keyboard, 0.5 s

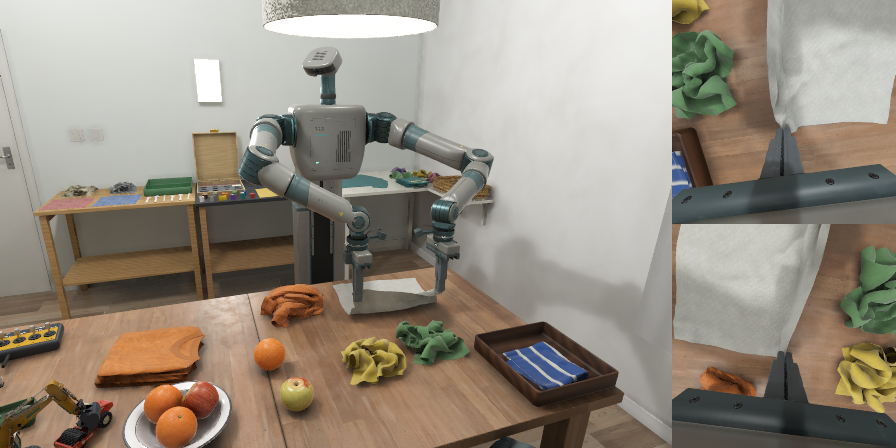R 71 637 1173, 2 100 -4, 30 -5 -95, 2. L 348 631 1235, 2 100 -5, -29 5 96, 2. Base. Camera 712, 0 32 95, 100 0 0

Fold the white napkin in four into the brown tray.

R> a8 r28 w34 k4 l1 x2 L> a8 r30 w36 k4 l1 x2
